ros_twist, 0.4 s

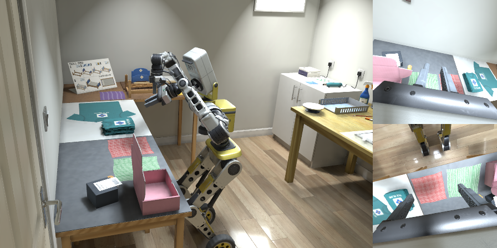R 337 -52 360, 0 0 -100, 0 100 0, 110. L 450 236 411, 81 -30 -50, -23 -95 20, 29. Base. Camera 765 1812 955, -29 -88 -38, -95 30 4

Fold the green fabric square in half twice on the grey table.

right_twist: {linear: {x: 0.000, y: 0.000, z: 0.000}, angular: {x: 0.00, y: 0.00, z: 0.00}}
right_gripper: {position: 0.110}
left_twist: {linear: {x: -0.003, y: 0.074, z: -0.295}, angular: {x: 1.44, y: 0.57, z: -0.76}}
left_gripper: {position: 0.029}
cmd_vel: {linear: {x: 0.000, y: 0.000}, angular: {z: 0.000}}
